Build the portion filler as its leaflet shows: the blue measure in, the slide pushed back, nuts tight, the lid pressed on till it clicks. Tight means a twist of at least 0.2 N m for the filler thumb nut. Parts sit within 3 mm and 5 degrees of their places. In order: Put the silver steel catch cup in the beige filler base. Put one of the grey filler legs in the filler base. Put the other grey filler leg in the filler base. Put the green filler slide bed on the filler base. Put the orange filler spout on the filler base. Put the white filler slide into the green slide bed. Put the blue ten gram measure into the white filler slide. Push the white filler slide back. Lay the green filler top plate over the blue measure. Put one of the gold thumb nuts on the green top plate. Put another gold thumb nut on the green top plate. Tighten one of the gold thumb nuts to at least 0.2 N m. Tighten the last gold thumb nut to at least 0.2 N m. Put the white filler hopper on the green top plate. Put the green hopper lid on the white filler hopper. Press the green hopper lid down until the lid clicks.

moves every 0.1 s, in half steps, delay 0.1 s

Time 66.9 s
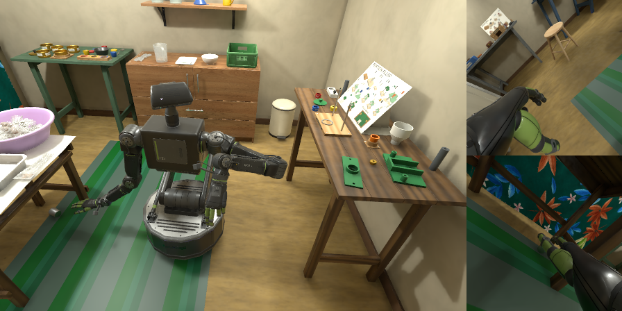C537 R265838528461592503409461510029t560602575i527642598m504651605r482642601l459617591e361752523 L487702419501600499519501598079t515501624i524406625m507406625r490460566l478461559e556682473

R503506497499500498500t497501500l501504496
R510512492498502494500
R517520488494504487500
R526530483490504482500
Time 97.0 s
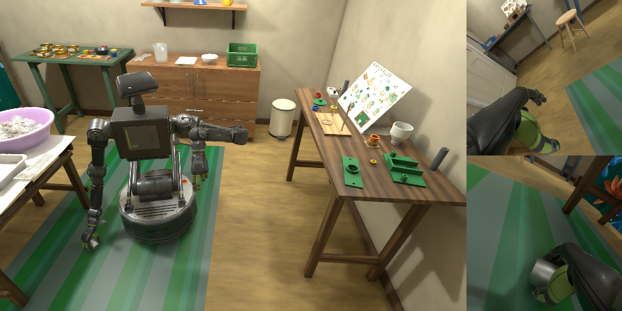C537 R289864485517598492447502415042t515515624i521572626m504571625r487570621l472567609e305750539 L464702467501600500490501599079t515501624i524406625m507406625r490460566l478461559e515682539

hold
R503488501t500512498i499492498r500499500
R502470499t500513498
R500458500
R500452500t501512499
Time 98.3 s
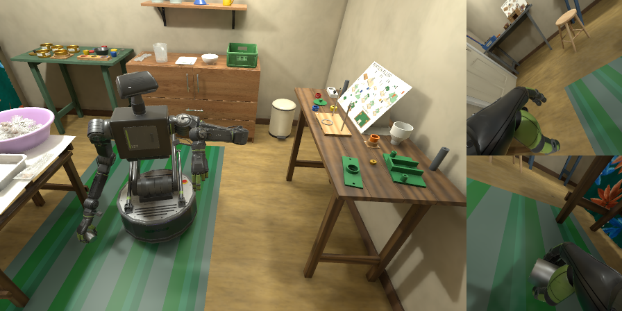C537 R289844485517598492447502415041t515515624i520572625m504570625r487570621l472567609e310745562 L464702467501600500490501599079t515501624i524406625m507406625r490460566l478461559e515682539

hold
hold
hold
R501504497
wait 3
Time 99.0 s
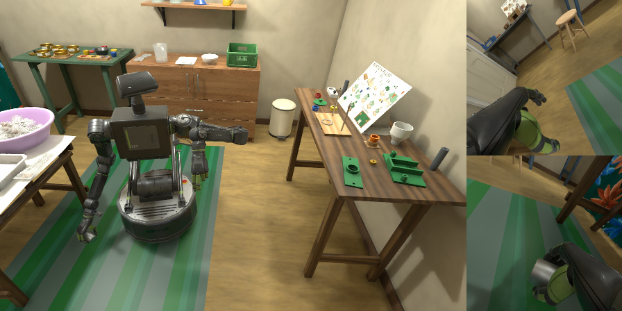C537 R290844484517598491447502415041t515515624i520572625m504570625r487570621l472567609e310745562 L464702467501600500490501599079t515501624i524406625m507406625r490460566l478461559e515682539

R500500500 L499502498
R500494500e501492502 L499496498e500492500
R500486500e500482500 L499486498e500482500
R500478500e500474500 L500478500e500474500
R500470500e500468500 L500472500e500468500
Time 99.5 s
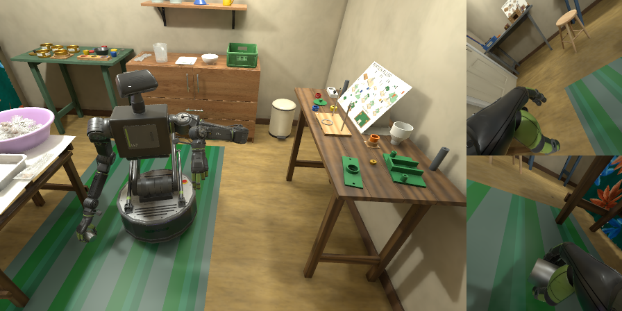C537 R290841485517598492447502415041t515515624i520572625m504570625r487570621l472567609e310742562 L464699467502600500490501599079t515501624i524406625m507406625r490460566l478461559e515679539

R500464500e501462502 L500464500e500462500
R500456500e501458504 L501456497e499458496
R500452500e502456506 L499452498e498458494
R500454500e501456504 L499454498e499456496
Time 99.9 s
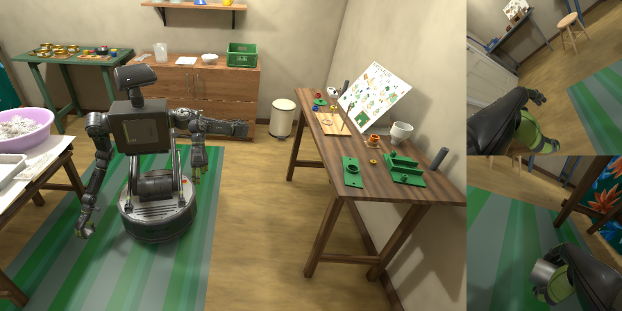C537 R290831485517598491447502415041t515515624i520572625m504570625r487570621l472567609e310733563 L465689467502600500490500599079t515501624i524406625m507406625r490460566l478461559e515670538

R500458500e501456502 L499456498e500456500
R499460498e500458500 L500460500e500456500
R499460498e498458501 L500462500e500458500
R500462500e498458501 L499464498e500460500
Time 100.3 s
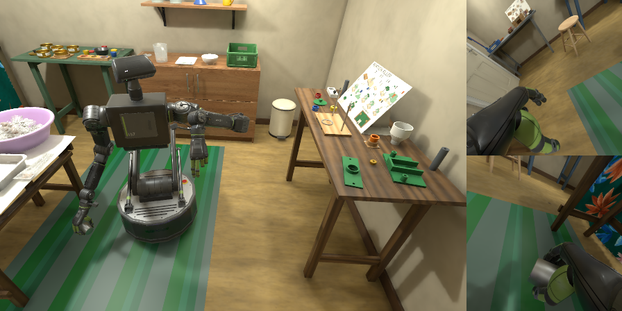C537 R290821484517598492447502415041t515515624i520572625m504570625r487570621l472567609e310724563 L465679467502600500490500599079t515501624i524406625m507406625r490460566l478461559e515660538

R500462500e500458500 L499462498e500460500
R500460500e500458500 L499460498e500458500
R500462500e500458500 L500462500e500458500
R500460500e501458502 L500460500e500458500
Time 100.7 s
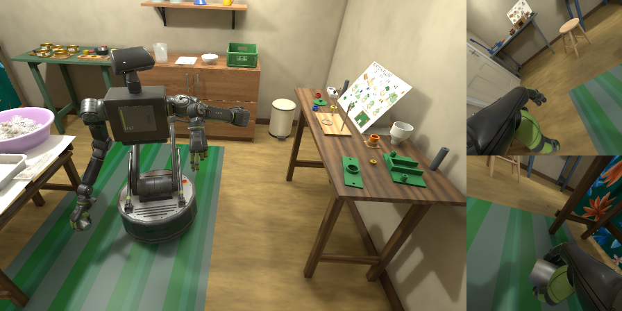C537 R290812485517598492447502415041t515515624i520572625m504570625r487570621l472567609e310714563 L464670467502600500490501599079t515501624i524406625m507406625r490460566l478461559e515651538

R499460498e500458500 L500460500e500458500
R500460500e500458500 L499460498e500458500
R500462500e499458498 L499462498e500458500
R500462500e500458500 L499460498e500458500
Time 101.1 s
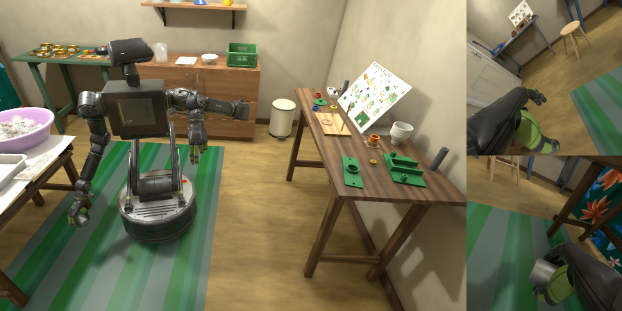C537 R290803485517598492447502415041t515515624i520572625m504570625r487570621l472567609e310705563 L464661467502600500490501599079t515501624i524406625m507406625r490460566l478461559e515642538

R499460498e499458503 L499460498e500458500
R499462498e499460503 L500462500e500460500
R500464500e500462500 L500466500e500462500
R500464500t500512499i500492499r501498500e500460500 L501464497e500462500
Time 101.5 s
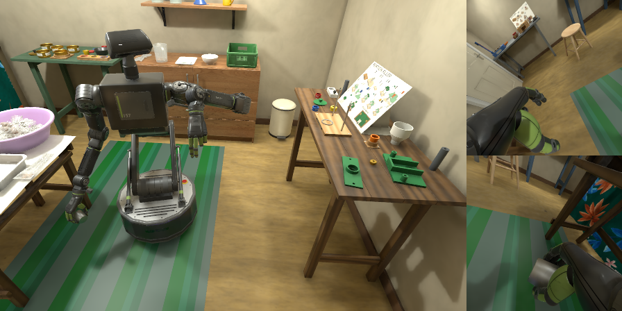C537 R290794484517598492447502415041t515515624i520572625m504570625r487570621l472567609e310696563 L464652467502600500490500599079t515501624i524406625m507406625r490460566l478461559e515633538

R500464500e500460500 L501462497e500460500
R500464500e500460500 L500464500e500460500
R500462500e500460500 L500464500e500460500
R500462500e500460500 L499462498e500460500
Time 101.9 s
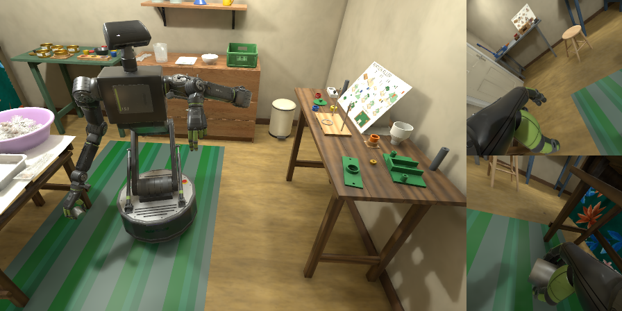C537 R290785485517598492447502415041t515515624i521572626m504571625r488570622l472567609e310688563 L465643467502600500490500599079t515501624i524406625m507406625r490460566l478461559e515625538

R500462500e500460500 L499462498e500458500
R500462500e500460500 L500462500e500458500
R499462498e500460500 L500462500e500460500
R499466498e499460496 L500468500e501462502
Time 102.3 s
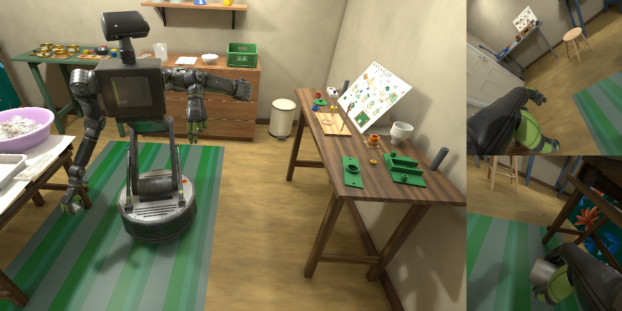C537 R290776485517598492447502415041t515515624i521572626m504571625r488570622l472567609e310679563 L465634467502600500490501599079t515501624i524406625m507406625r490460566l478461559e515616538

R500474500e497462491 L499474498e500462506
R500484500e497472492 L499482498e501470504
R500492500e499488498 L500492500
hold
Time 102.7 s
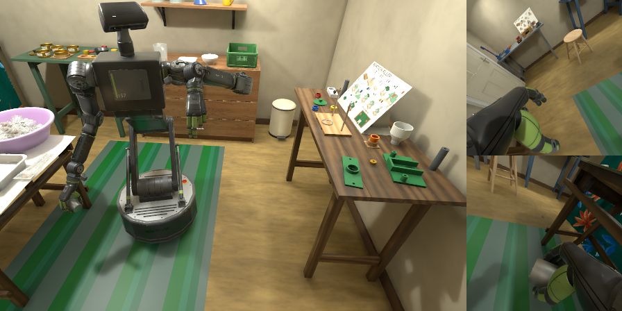C537 R290772484517598491447502415041t515515624i521572626m504571625r488570622l472567609e310673562 L464630467502600500490500599079t515501624i524406625m507406625r490460566l478461559e515610539

hold
hold
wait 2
R503500497
R508498487500498500500
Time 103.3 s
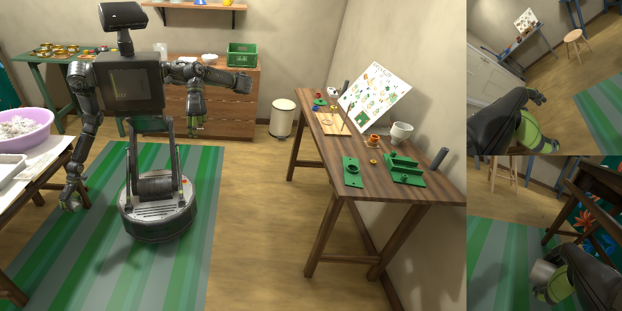C537 R290772484517598492447502415041t515515624i521572626m504571625r488570622l472567609e310673562 L464630467502600500490501599079t515501624i524406625m507406625r490460566l478461559e515610539

R518496473501494502500
R529492461501490504500 L499502498
R541486446501486504500
R554480433504482505500
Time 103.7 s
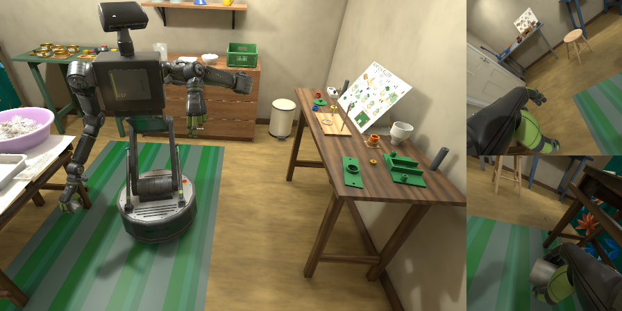C537 R294770478516598493452502412041t515515624i521572626m504571625r488570622l472567609e314675558 L464630467501600500490501599079t515501624i524406625m507406625r490460566l478461559e515610539

R566472419504478507500e548522461
R577464409503476509500
R591454400504472511500
R605440393504466513500t501512499m500497500r499498499e556516435
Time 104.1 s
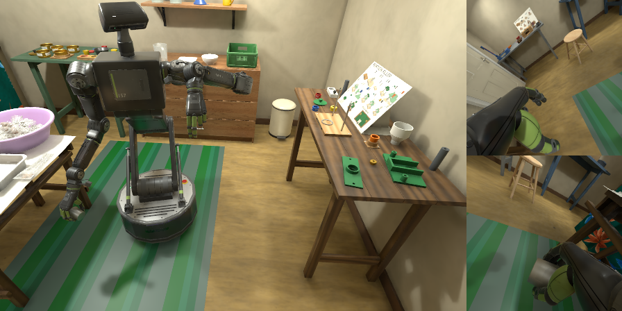C537 R309763460511599498468502405041t515515624i521572626m504571625r488570622l472567609e325680548 L464630467502600500490501599079t515501624i524406625m507406625r490460566l478461559e515610539

R619426388503460516500e559512425
R634408385502454518500e555506418
R645392390501448521500e543500414
R645384403498444524500e529496412
